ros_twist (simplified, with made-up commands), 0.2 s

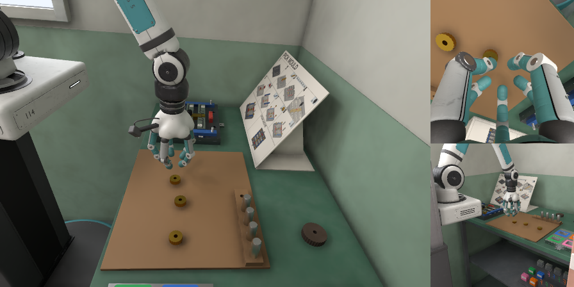R 472 20 74, 0 1 -100, 19 98 1, 38, tips 0 -27 147, 25 -9 147, 16 22 147, -16 22 147, -26 -8 147. Base. Camera 601 -517 502, -3 83 -56, 99 9 8

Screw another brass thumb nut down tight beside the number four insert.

twist: {linear: {x: 0.034, y: -0.083, z: -0.055}, angular: {x: -0.01, y: 0.00, z: 0.64}}
gripper: {position: 0.038}
thumb: {thumb_x: 0.000, thumb_y: 0.000, thumb_z: 0.000}
index: {index_x: 0.000, index_y: 0.000, index_z: 0.000}
middle: {middle_x: 0.000, middle_y: 0.000, middle_z: 0.000}
ring: {ring_x: 0.000, ring_y: 0.000, ring_z: 0.000}
little: {little_x: 0.000, little_y: 0.000, little_z: 0.000}
cmd_vel: {linear: {x: 0.000, y: 0.000}, angular: {z: 0.00}}
